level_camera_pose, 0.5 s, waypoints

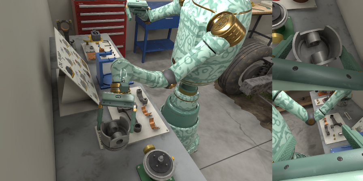R 47 279 954, 25 40 -88, -95 -6 -30, 110. L -34 482 382, -4 67 -74, -100 -1 4, 101. Base. Camera 612, 5 63 78, 100 -8 0
R512570489525540412405494470110 L491620346496567426400499504101 B500500500

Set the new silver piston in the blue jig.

L493619367457567440419500559091
